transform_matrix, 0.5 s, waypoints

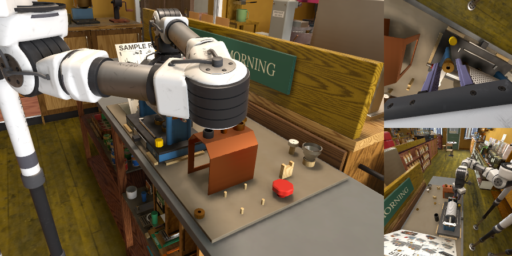R 515 143 176, 0 0 -100, -82 57 0, 34. Base. Camera 395 -601 494, 22 86 -46, 97 -24 2
matrix: -0.567 -0.824 0.000 0.515 -0.824 0.567 0.001 0.143 0.000 0.001 -1.000 0.176; gripper: 0.034
base: 0.000 0.000 0.000

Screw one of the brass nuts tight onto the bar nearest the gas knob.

matrix: -0.139 -0.990 0.002 0.515 -0.990 0.139 0.001 0.145 -0.001 -0.002 -1.000 0.176; gripper: 0.018
